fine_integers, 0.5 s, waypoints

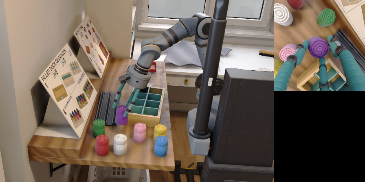R 70 490 131, 0 34 -94, 1 94 34, 57. Base. Camera -1170 422 839, 90 1 -45, 4 -100 6
6965,49036,13086,213,30915,5485,5680,0,0,0

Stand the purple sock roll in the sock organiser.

16101,46733,17988,3249,30348,5328,4822,-64,-2,1
